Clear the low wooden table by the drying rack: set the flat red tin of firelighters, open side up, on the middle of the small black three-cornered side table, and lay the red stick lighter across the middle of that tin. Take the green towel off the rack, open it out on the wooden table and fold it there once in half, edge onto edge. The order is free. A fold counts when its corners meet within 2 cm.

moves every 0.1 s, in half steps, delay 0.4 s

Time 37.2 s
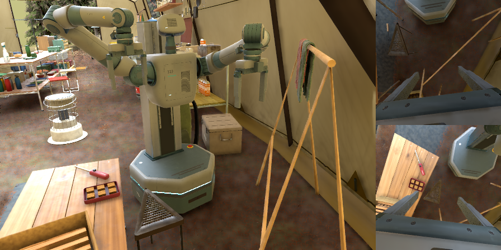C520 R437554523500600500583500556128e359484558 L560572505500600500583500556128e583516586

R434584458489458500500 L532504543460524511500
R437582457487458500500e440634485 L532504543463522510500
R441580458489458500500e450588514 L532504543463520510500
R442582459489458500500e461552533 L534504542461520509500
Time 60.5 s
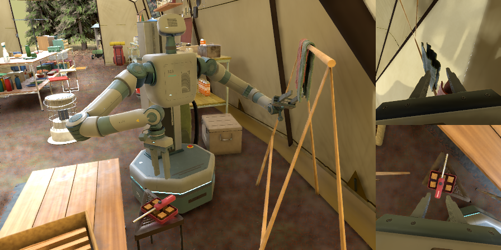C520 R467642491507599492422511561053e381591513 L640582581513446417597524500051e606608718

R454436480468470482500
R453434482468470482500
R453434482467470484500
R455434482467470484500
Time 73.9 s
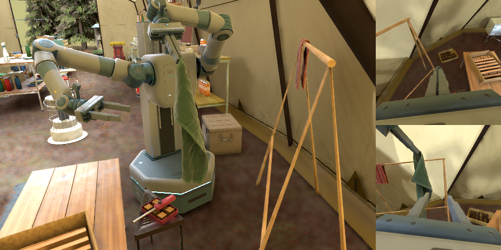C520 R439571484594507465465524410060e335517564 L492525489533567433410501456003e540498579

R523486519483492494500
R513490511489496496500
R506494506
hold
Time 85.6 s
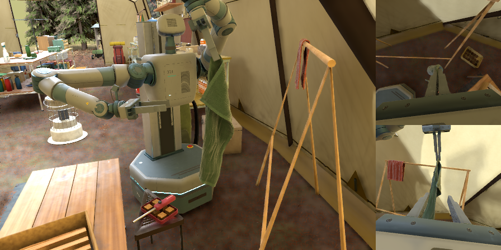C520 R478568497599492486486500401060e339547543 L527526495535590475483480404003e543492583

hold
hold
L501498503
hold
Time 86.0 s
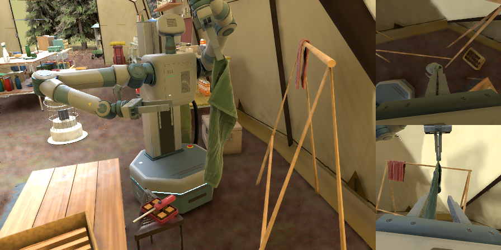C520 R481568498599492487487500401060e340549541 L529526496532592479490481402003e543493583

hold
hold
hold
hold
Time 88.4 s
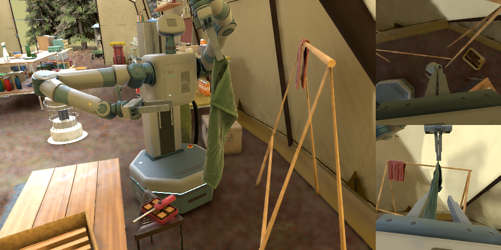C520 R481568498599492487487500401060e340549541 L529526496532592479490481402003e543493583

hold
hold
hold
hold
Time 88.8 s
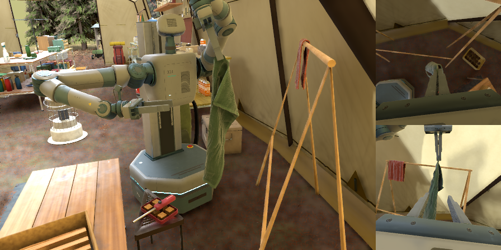C520 R481568498599492487487500401060e340549541 L529526496532592479490481402003e543493583

hold
hold
hold
hold
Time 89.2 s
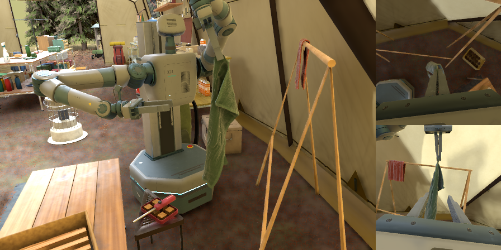C520 R481568498599492487487500401060e340549541 L529526496532592479490481402003e543493583

hold
hold
hold
hold
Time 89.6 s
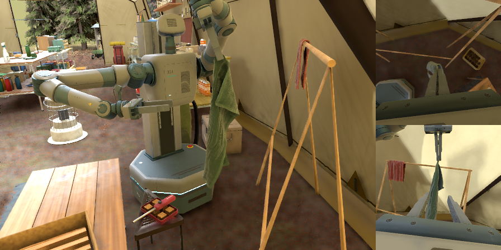C520 R481568498599492487487500401060e340549541 L529526496532592479490481402003e543493583

hold
hold
hold
hold
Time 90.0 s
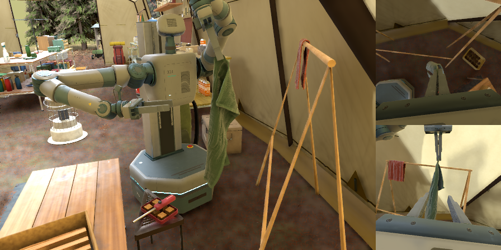C520 R481568498599492487487500401060e340549541 L529526496532592479490481402003e543493583

hold
hold
hold
hold
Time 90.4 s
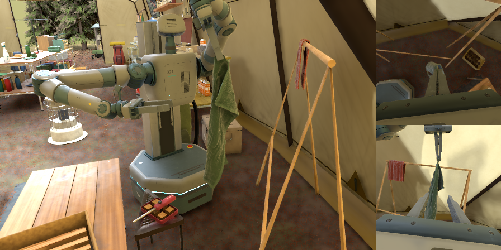C520 R481568498599492487487500401060e340549541 L529526496532592479490481402003e543493583

hold
hold
hold
hold
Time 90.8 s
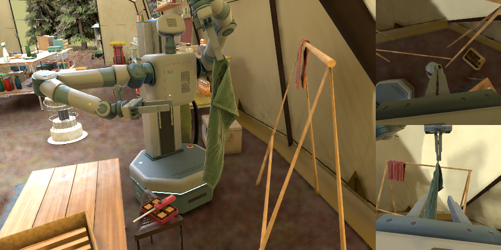C520 R481568498599492487487500401060e340549541 L529526496532592479490481402003e543493583

hold
hold
R521496495499500497496
R543492487499498496489
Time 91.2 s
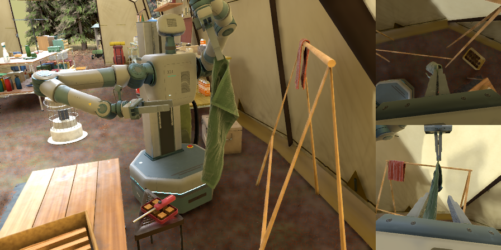C520 R481568498599492487487500401060e340549541 L529526496532592479490481402003e543493583

R573490475500496494500
R592488467498496493492
R605486461499496491500
R609486460499496491497
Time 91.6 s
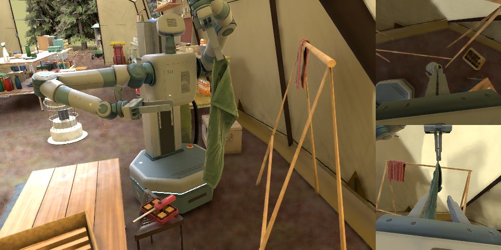C520 R483568497599491487487500401049e341550540 L529526496532592478490481402003e543493583

R606486465498496493500
R597488472498496495500
R580490484
R565492491501500498500
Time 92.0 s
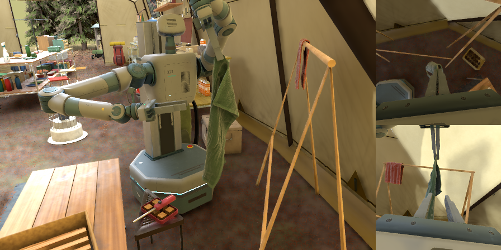C520 R499566491599486490490500401038e351565528 L529526496533592479490481402003e543493583

R554492496
R550494496
R547494498
R543494498500500500462
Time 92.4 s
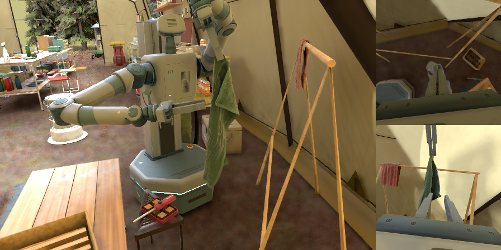C520 R515564486598483493492500400038e367575517 L529526496532592479490481402003e543493583

R529494502
R515496505
hold
hold
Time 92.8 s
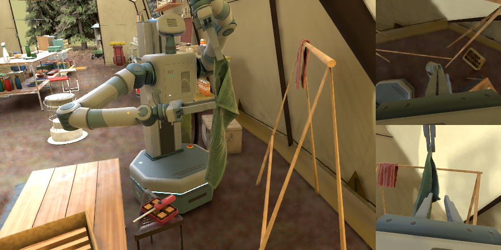C520 R524564485598483492492500400038e375580512 L529526496532592479490481402003e543493583

hold
hold
hold
hold
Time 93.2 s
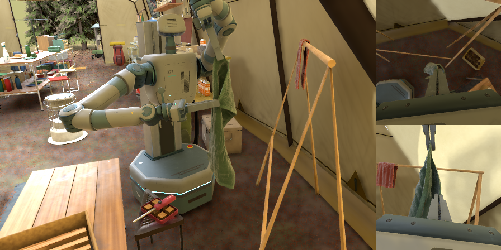C520 R527563485598483492492500400003e379581511 L529526496532592479490481402003e543493583

hold
hold
hold
hold
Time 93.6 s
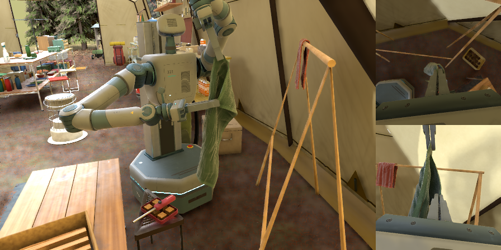C520 R527563485598483492492501400003e379581511 L529526496532592479490481402003e543493583

hold
hold
hold
hold
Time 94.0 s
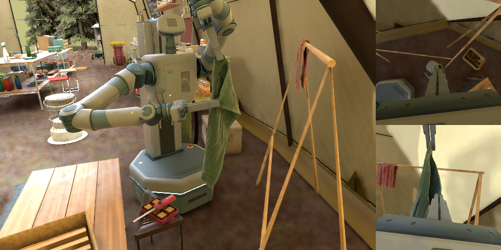C520 R527563485598483492492501400003e379581511 L529526496532592479490481402003e543493583

hold
hold
hold
hold
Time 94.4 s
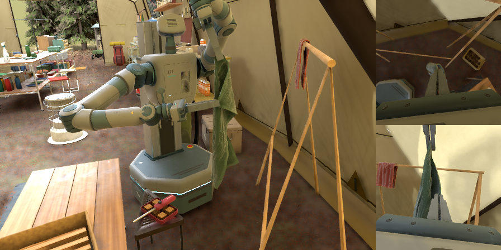C520 R527563485598483492492501400003e379581511 L529526496532592479490481402003e543493583

hold
hold
hold
hold
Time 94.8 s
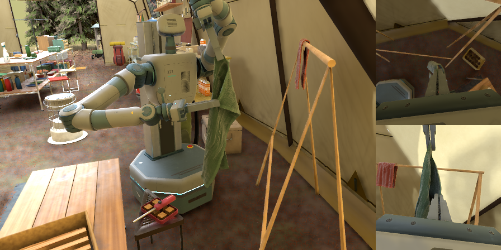C520 R527563485598483492492501400003e379581511 L529526496532592479490481402003e543493583

hold
hold
hold
hold
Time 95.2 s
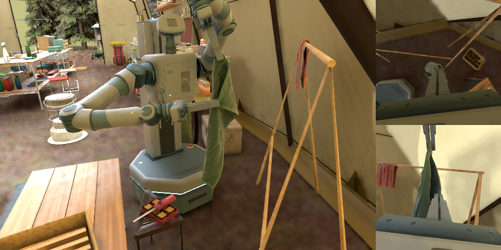C520 R527563485598483492492501400003e379581511 L529526496532592479490481402003e543493583

hold
hold
hold
hold
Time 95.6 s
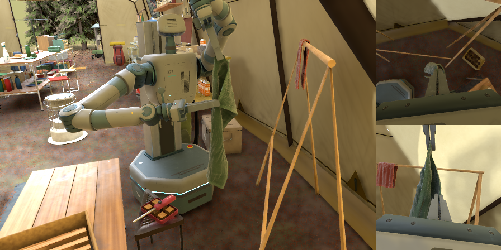C520 R527563485598483492492501400003e379581511 L529526496532592479490481402003e543493583

hold
hold
hold
hold
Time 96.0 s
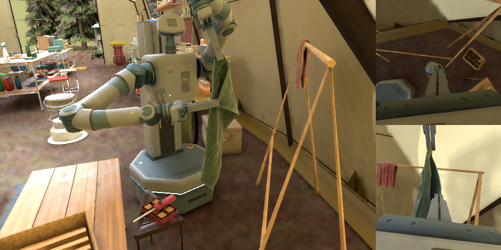C520 R527563485598483492492501400003e379581511 L529526496532592479490481402003e543493583

hold
hold
hold
hold
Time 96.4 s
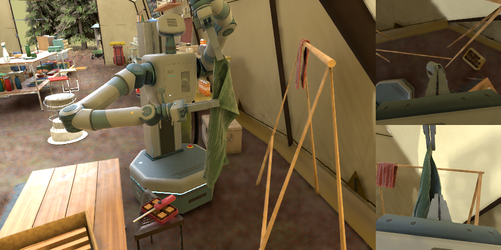C520 R527563485598483492492501400003e379581511 L529526496532592479490481402003e543493583

hold
hold
hold
hold
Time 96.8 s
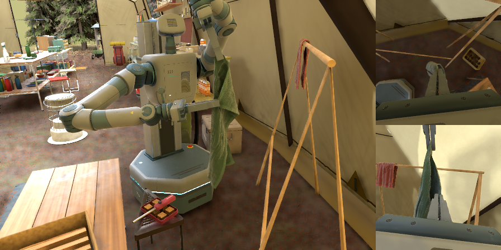C520 R527563485598483492492501400003e379581511 L529526496532592479490481402003e543493583

hold
hold
hold
hold
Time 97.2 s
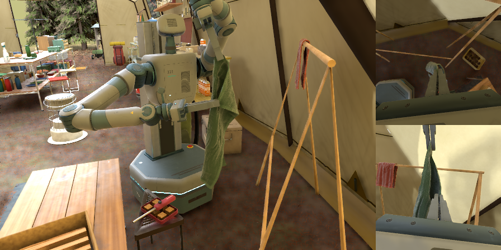C520 R527563485598483492492501400003e379581511 L529526496532592479490481402003e543493583

hold
hold
hold
hold
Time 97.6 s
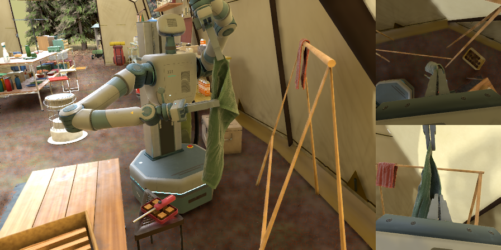C520 R527563485598483492492501400003e379581511 L529526496532592479490481402003e543493583

hold
hold
hold
hold
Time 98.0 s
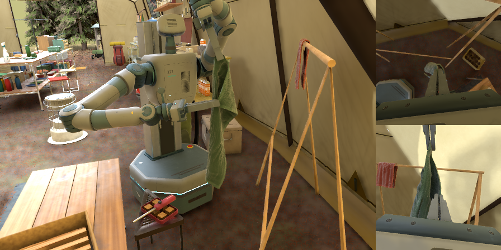C520 R527563485598483492492501400003e379581511 L529526496532592479490481402003e543493583

hold
hold
hold
hold
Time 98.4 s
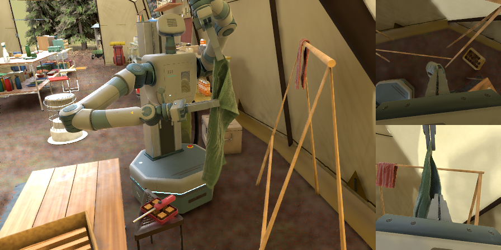C520 R527563485598483492492501400003e379581511 L529526496532592479490481402003e543493583

hold
hold
hold
hold
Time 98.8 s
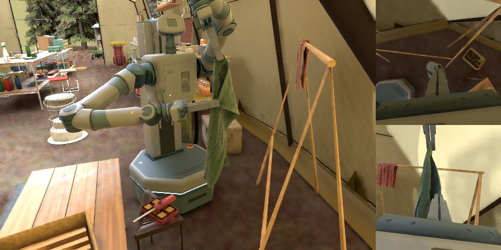C520 R527563485598483492492501400003e379581511 L529526496532592479490481402003e543493583

hold
hold
hold
hold
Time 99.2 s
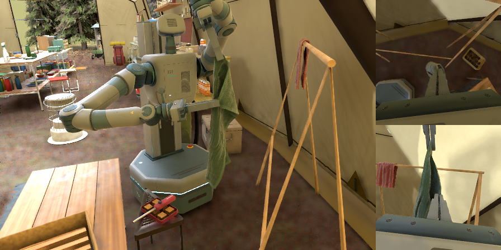C520 R527563485598483492492501400003e379581511 L529526496532592479490481402003e543493583

hold
hold
hold
hold
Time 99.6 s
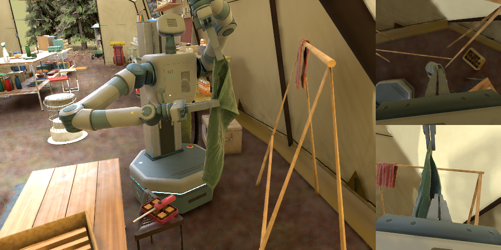C520 R527563485598483492492501400003e379581511 L529526496532592479490481402003e543493583

hold
hold
hold
hold
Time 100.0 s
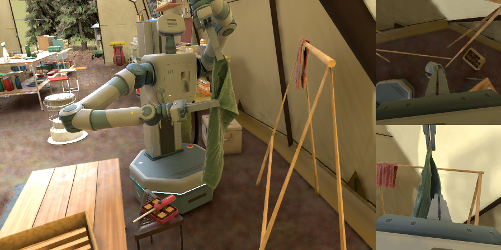C520 R527563485598483492492501400003e379581511 L529526496532592479490481402003e543493583

hold
hold
hold
hold
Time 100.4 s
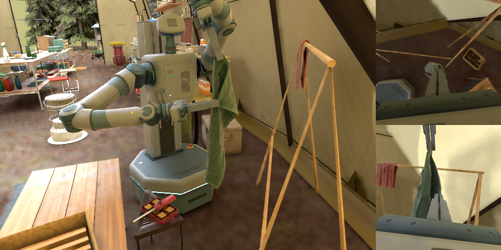C520 R527563485598483492492501400003e379581511 L529526496532592479490481402003e543493583

hold
hold
hold
hold
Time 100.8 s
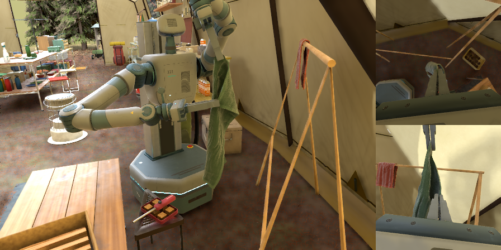C520 R527563485598483492492501400003e379581511 L529526496532592479490481402003e543493583

hold
hold
hold
hold
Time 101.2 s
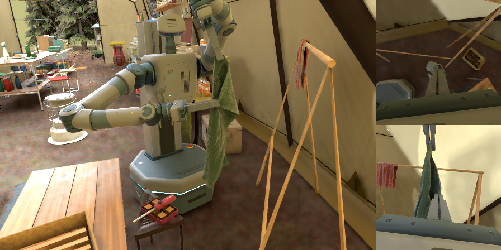C520 R527563485598483492492501400003e379581511 L529526496532592479490481402003e543493583

hold
hold
hold
hold
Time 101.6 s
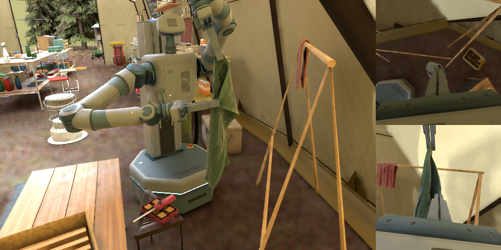C520 R527563485598483492492501400003e379581511 L529526496532592479490481402003e543493583

hold
hold
hold
hold
